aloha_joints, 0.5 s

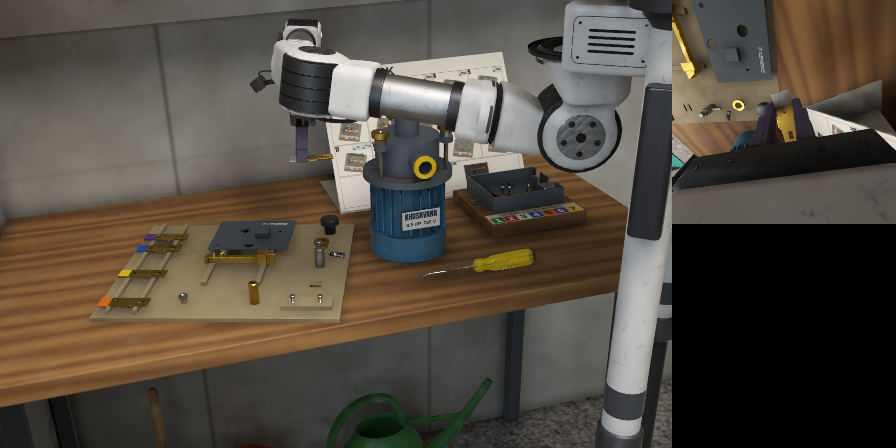R joints -23 99 93 85 85 88 84, 796 -190 153, 7 4 -100, 55 -83 1, 24. Torso joints 666. Base. Camera 10 1050 663, 46 -79 -41, -88 -48 -5
[-0.393, 1.735, 1.625, 1.484, 1.479, 1.534, 1.467, 0.21, 0.666, 0.000, 0.000, 0.000]

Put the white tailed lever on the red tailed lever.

[-0.163, 1.758, 1.625, 1.552, 1.451, 1.550, 1.111, 0.00, 0.666, 0.000, 0.000, 0.000]
